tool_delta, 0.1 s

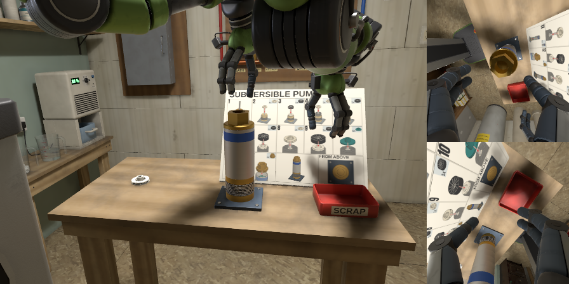R 278 189 719, 0 100 0, 38 0 -93, 67, tips 0 -43 145, 12 41 147, -12 41 147. L 60 82 706, -12 98 -17, 57 21 80, 91, tips 0 55 145, 12 -53 146, -12 -53 146. Base. Camera 1177, -1 29 96, 100 4 0

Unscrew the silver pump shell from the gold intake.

R500501500500500500501t500499500i500500500m500500500 L500504522500501505501t500500500i500500500m500500500 B500500500
